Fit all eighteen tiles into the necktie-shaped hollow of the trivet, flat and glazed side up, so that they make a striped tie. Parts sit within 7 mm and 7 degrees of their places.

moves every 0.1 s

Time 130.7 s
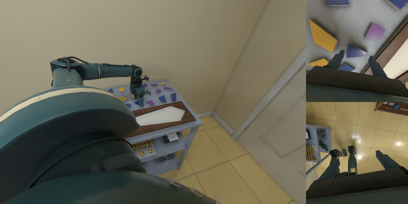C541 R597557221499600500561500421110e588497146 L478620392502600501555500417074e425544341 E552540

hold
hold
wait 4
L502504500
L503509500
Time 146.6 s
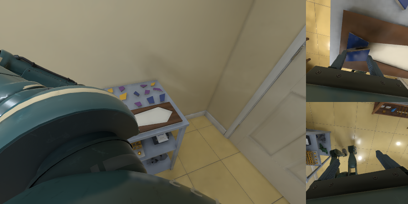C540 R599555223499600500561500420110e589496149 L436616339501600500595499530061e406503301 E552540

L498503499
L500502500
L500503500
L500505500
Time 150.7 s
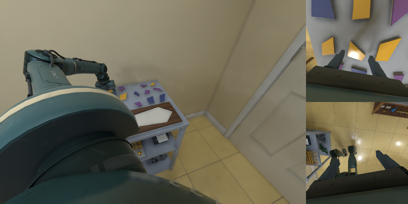C540 R599555223499600500561500420110e589496149 L429619406501600501599499515072e418534337 E552540

L500509500
L500510500
L500508500
hold
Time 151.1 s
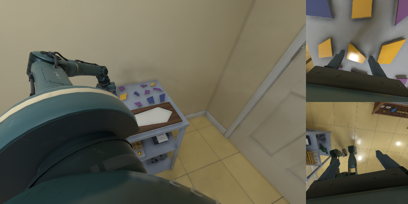C540 R599555223499600500561500420110e589496149 L429623406501600501599499515072e419535338 E552540

L500502500
L500501500499501500475
hold
L500500500500500500500
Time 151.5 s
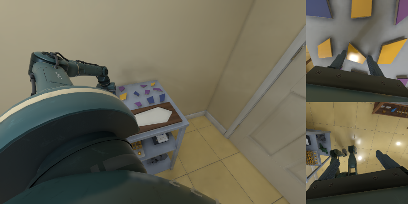C540 R599555223499600500561500420110e589496148 L429623406501600500599499514059e420536339 E552540

hold
hold
hold
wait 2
L500494500
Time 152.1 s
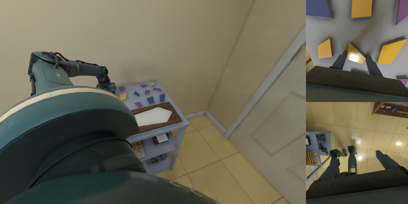C540 R599555223499600500561500420110e589496149 L429623406501600500599499514057e420535339 E552540

L500487499
L503481493500504500500
L506479485500510500500
L511484470500519500500
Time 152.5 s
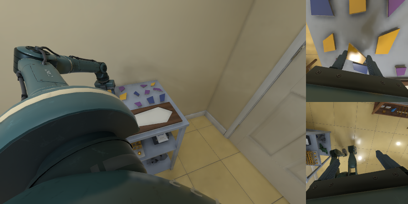C540 R599555223499600500561500420110e589496148 L430615401500600501600500503057e416531335 E552540

L516491456500528500500
L519496444500535500500e481477468
L522499437499540499500
L523500434499542499500
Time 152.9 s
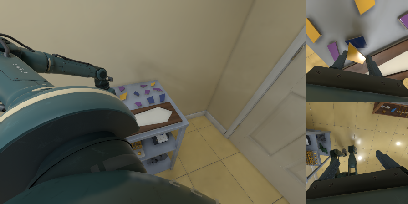C540 R599555223499600499561500420110e589496149 L439613376501600501586500450057e408520321 E552540

L523501435499541500500
L521503440499537500500
L518505449499532500500
L512507464499523500500
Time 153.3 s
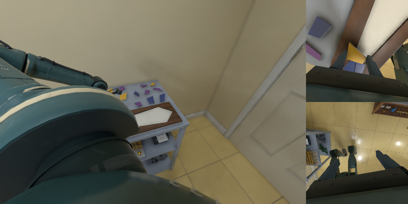C540 R599555223499600500561500420110e589496149 L447615351501600501549500413057e405512311 E552540

L508507479499514499500
L503504490
L501501497500501500500e498502498
L500500500
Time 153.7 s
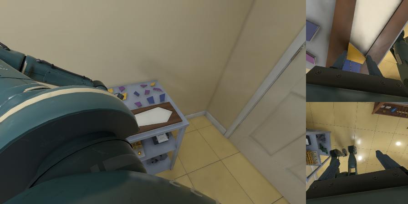C540 R599555223499600500561500420110e589496149 L448616347501600500542500409057e405512310 E552540

hold
L500500501500500500500
hold
L500500500
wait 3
L500501500
L500503500
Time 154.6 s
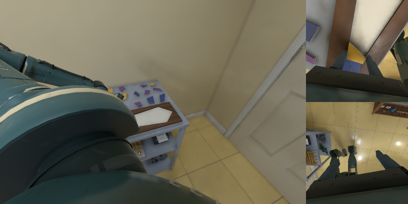C540 R599555223499600500561500420110e589496149 L448617347501600500542500409057e405512310 E552540

L500505500
L500505500
L500504500
L499504500
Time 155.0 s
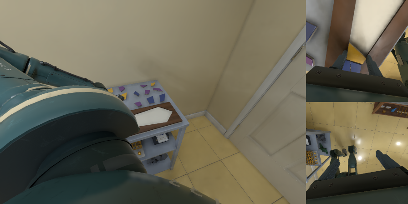C540 R599555223499600500561500420110e589496148 L448619347501600500542500409057e405513312 E552540

L497503499
L496503498
L496502499
L496502499
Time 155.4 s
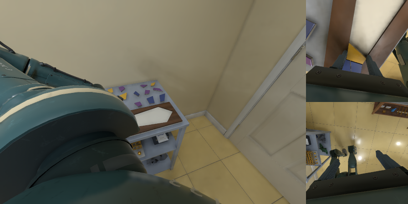C540 R599555223499600500561500420110e589496149 L447620347501600500542500409057e405513312 E552540

hold
hold
hold
L500500500500500500510
L500500500500500500508
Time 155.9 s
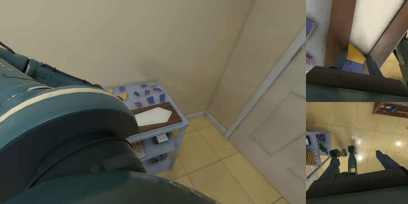C540 R599555223499600500561500420110e589496149 L446621347501600500542500409062e405513311 E552540

hold
hold
hold
hold
L501495500
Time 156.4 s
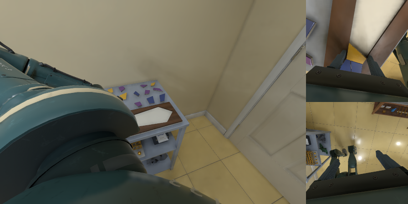C540 R599555223499600500561500420110e589496149 L446621347501600500542500409065e405513311 E552540

L500490501
L495486505500495500500
L489485512500489500477
L479489524500479500500
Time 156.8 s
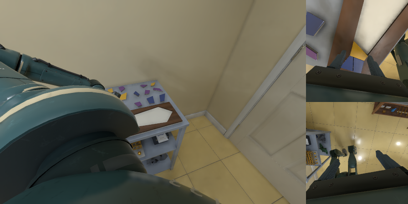C540 R599555223499600500561500420110e589496149 L444615349501600500549500413060e405510308 E552540

L469494535500468500500e498506501
L462498544500460500500e499511509
L458501547500456500500e501513515
L460505545500458500500
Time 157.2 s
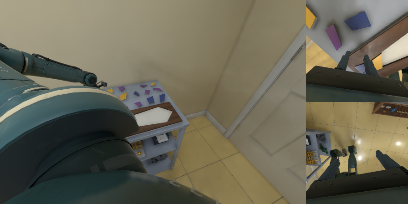C540 R599555223499600500561500420110e589496149 L431613365501600500584499446042e405514311 E552540

L466509539500464501500
L476512527500475501500
L485513516501485501500
L493508507501493500500
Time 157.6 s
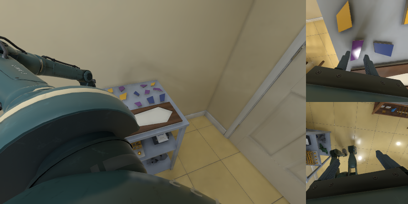C540 R599555223499600500561500420110e589496148 L417618381501600500600499494042e407520319 E552540

hold
L500500500
hold
hold
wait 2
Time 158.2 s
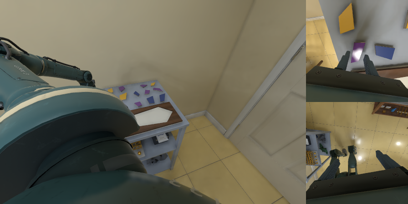C540 R599555223499600500561500420110e589496149 L417619381501600501600499495042e407521320 E552540

L500505500
L500509500500501501500
L500510500
L500508500
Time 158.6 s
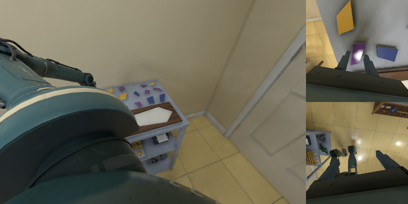C540 R599555223499600500561500420110e589496148 L417622381500600501600500494042e407522321 E552540

L500505500
hold
hold
L500500500500500500476
